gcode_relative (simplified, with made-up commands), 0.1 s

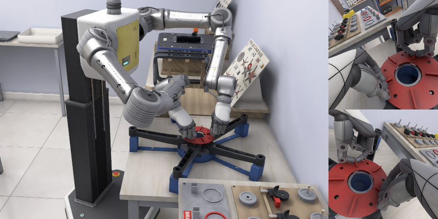R 469 -132 873, 5 17 -98, 86 -52 -4, 0, tips 19 43 122, 20 58 123, 7 49 67, -11 46 60. L 561 -65 874, -20 -4 -98, -33 94 3, 0, tips 18 -43 122, 20 -57 123, 7 -49 68, -11 -47 60. Base. Camera 778 -1290 1620, -30 84 -46, 93 36 4

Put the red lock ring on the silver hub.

T1 G91 G1 X0.3 Y-0.6 Z-2.8 A0.0 B0.0 C0.0 S0.4
T2 G91 G1 X-0.1 Y-0.3 Z-3.2
